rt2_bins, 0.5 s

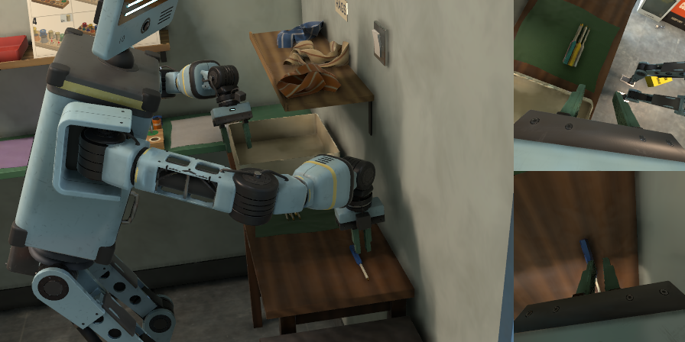R 631 -212 32, 7 -1 -100, 100 2 7, 15. L 377 209 152, 9 -48 -87, -99 -17 -1, 51. Base. Camera 254 -1623 994, 8 89 -45, 99 -13 -8

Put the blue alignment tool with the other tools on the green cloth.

0 123 128 131 129 139 128 154 128 128 128 128 128 128 137 128 128 128
